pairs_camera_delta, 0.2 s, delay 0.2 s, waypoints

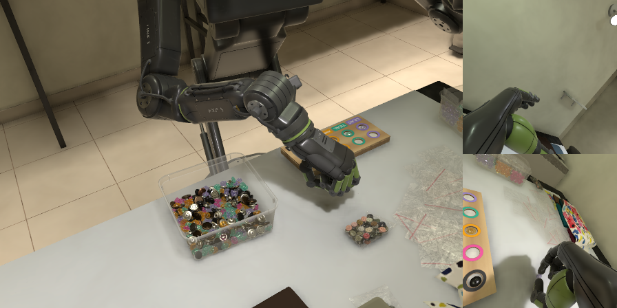R 179 69 813, 8 80 59, 94 13 -30, 1, tips 18 34 106, 19 57 108, 6 44 68, -10 42 60, -21 40 54. L 311 -243 599, -78 52 -36, -55 -29 78, 96, tips 15 12 123, 21 -106 124, 4 -106 125, -13 -107 122, -28 -104 102. Camera 602, -9 -78 -62

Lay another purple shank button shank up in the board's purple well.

R: position x=+1 y=-2 z=+1 rotation rx=+2.1 ry=+0.9 rz=+0.3 grip=-1 thumb thumb_x=+0 thumb_y=+3 thumb_z=-1 index index_x=+0 index_y=-3 index_z=-2 middle middle_x=+0 middle_y=+0 middle_z=-1 ring ring_x=+0 ring_y=+0 ring_z=+0 little little_x=+0 little_y=+0 little_z=+0 | L: position x=+0 y=+0 z=+0 rotation rx=+0.0 ry=+0.0 rz=+0.0
